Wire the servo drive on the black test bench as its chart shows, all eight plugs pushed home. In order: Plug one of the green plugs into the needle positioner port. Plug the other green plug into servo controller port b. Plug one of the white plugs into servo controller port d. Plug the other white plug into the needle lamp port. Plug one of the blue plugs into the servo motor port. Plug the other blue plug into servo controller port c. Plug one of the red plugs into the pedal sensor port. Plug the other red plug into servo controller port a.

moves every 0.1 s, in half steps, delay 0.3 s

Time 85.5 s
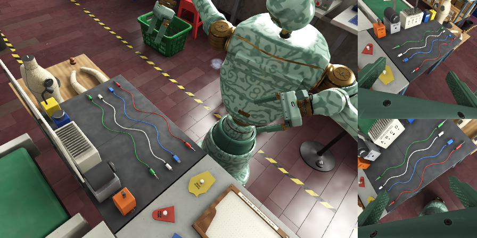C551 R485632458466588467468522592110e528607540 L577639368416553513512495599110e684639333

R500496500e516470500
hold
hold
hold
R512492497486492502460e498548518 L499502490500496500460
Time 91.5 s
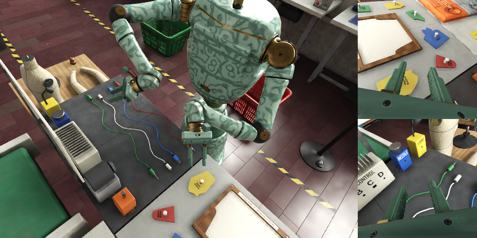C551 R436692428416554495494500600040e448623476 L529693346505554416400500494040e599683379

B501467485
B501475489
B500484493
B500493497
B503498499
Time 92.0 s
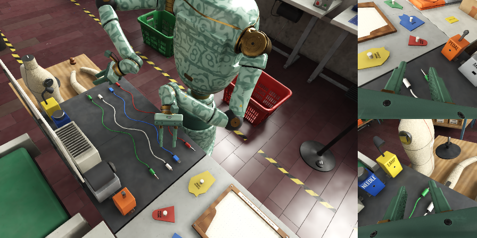C551 R414693454416554501502500600040e428623504 L501692365499554416400500501040e570683394

B508500500
B512501500
B517501500
B520500500
B522500500
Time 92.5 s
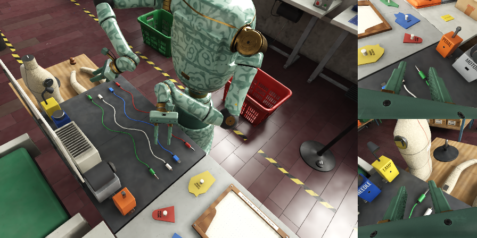C551 R411692454416554502502500600040e425623504 L497693364498554416400500502040e566683393

B523500500
B522500499
B519500499
B515500500
B511500500
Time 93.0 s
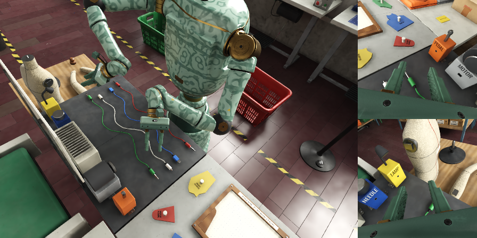C551 R402693445416554502502500600040e416623496 L488693355498554416400500502040e557683385

B506500500
hold
hold
hold
hold
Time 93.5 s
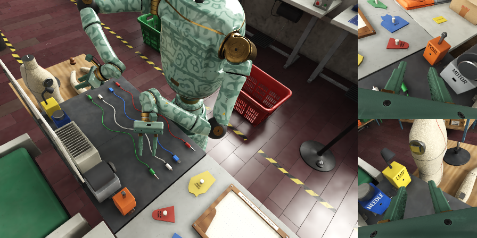C551 R398693442416554502502500600040e412623492 L485693352498554416400500502040e554683382

R502508502500506500500 L500506500500494500500
R503516506500514500500 L502516500500488500500
R505528511498526500500 L504528500500478500500
R509540513498536498500 L506540501500468500500e467530557
R510548515498542498500 L506548503500462500500e457532571
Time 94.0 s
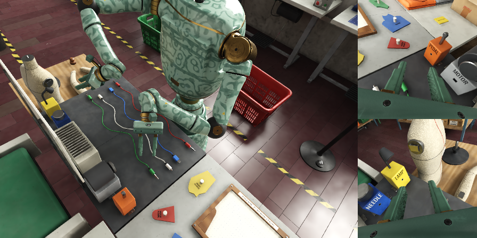C551 R399694443416554507508500600040e413624490 L485694352502555416400500498040e552684384

R512554518498546498500 L505554507500458500500e451524573
R512556518498546498500 L505558507500456502500e446512566
R514554516498546498500 L505558507500456502500e443500558
R514550514498542498500 L505552507500462500500e447490542
R512544514498538498500 L503542506500468500500e453482525
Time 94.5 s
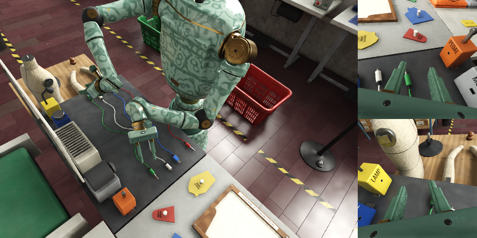C551 R401708447426555538547500589040e420633478 L486708352532555423408500461040e540690401

R509532509500528498500 L503530506500476500500
R507520505500518500500 L502520504502484502500
L502508502502492502500
R502500502 L500500502
hold
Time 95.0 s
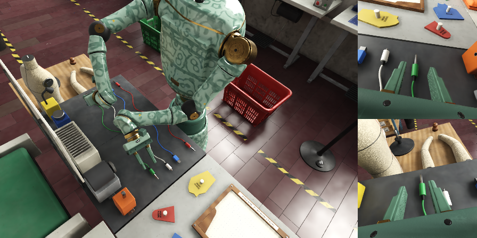C551 R404719450443556560572500569040e426642472 L487719353552556436422500437040e528686408

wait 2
L502500500
hold
L502500500
hold
L502498500
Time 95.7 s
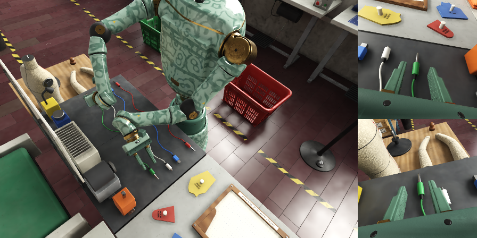C551 R404719450443556560572500569040e426642472 L487720353553556436423500436040e528686408

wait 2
R497508506498504500478 L502504498
R492516513498508500500 L505512495498498500492
R492520513500506500500 L507518491498496500500
R495520509500504500500 L509522489500496500500
R497520506 L509522491
R500520504 L507518495
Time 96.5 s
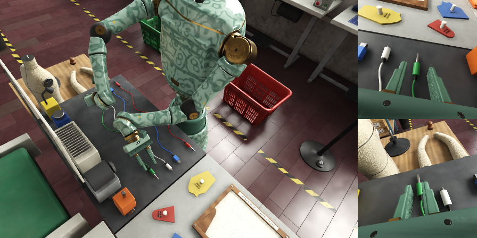C551 R403721451445557561574500567018e426644473 L488721353553556436423500436032e528686407

R500516504 L502510498
R500510502 L502506498
hold
R500500500
R500500500500500500482 L500500500500500500468
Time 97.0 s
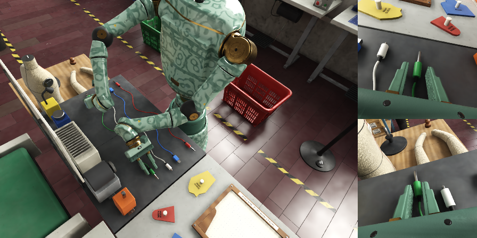C551 R402727453446557562576500565018e427649473 L489726351554556437425500434032e529685405

hold
hold
hold
hold
hold
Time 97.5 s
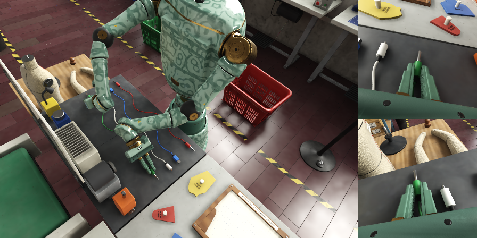C551 R402727453446557562576500565012e427649473 L489726350554556437425500434013e528685405

R500488496500494500500 L498490504500504500500
R501474492500488500500 L493476507500510500500
R502460484500478500500 L484462514500520500500
R503454476500468500500 L473458521500530500500
R503462472500460500500 L458464529500540500500
R502474470502454500500 L445474538500546498500
